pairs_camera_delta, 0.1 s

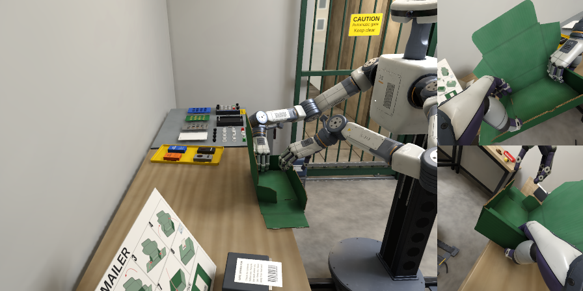R 206 99 1359, 3 94 35, 2 35 -94, 7, tips 15 43 124, 21 65 125, 4 66 125, -13 65 121, -27 66 110. L 280 76 1125, -14 80 58, 99 11 8, 65, tips 15 -7 125, 21 -87 125, 4 -87 125, -12 -87 122, -28 -90 109. Base. Camera 1528, -3 -91 -42

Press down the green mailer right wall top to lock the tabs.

R: position x=+1 y=+4 z=+3 rotation rx=+0.3 ry=+0.1 rz=-0.2 grip=-7 thumb thumb_x=+0 thumb_y=+3 thumb_z=-1 index index_x=+0 index_y=-1 index_z=+0 middle middle_x=+0 middle_y=+1 middle_z=+0 ring ring_x=+0 ring_y=-1 ring_z=-1 little little_x=+0 little_y=-1 little_z=+0 | L: position x=+8 y=-25 z=+61 rotation rx=-5.2 ry=-8.5 rz=+2.8 grip=-1 thumb thumb_x=+0 thumb_y=+0 thumb_z=+0 index index_x=+0 index_y=+0 index_z=+0 middle middle_x=+0 middle_y=+0 middle_z=+0 ring ring_x=+0 ring_y=+0 ring_z=+0 little little_x=+0 little_y=-1 little_z=+0 | base forward=+0 left=+0 turn_left=+0.0
